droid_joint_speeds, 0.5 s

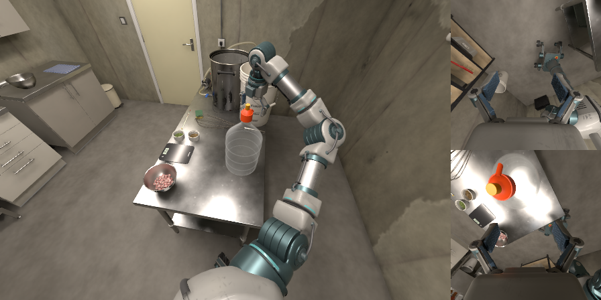R joints 149 68 -116 80 -82 116 -87, 411 -541 509, 9 -10 -99, -99 -8 -9, 96. L joints -22 140 35 64 131 -110 7, 449 428 584, 0 0 -100, 0 -100 0, 96. Torso joints 407. Base. Head -43 48. Camera 54 -55 909, 49 -45 -75, -68 -74 0

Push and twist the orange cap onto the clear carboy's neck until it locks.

done
